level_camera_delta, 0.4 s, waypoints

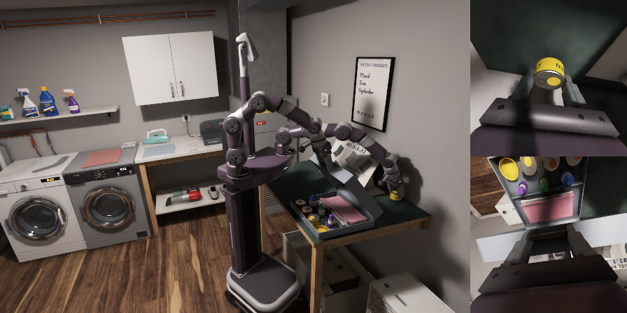R 404 563 1226, 30 95 7, -24 0 97, 70. L 833 806 1323, 35 93 8, -25 1 97, 55. Base. Camera 1724, -3 37 93, 100 8 0

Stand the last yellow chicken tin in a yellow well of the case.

R500502500500500501490 L399371517495464493490 B500500500
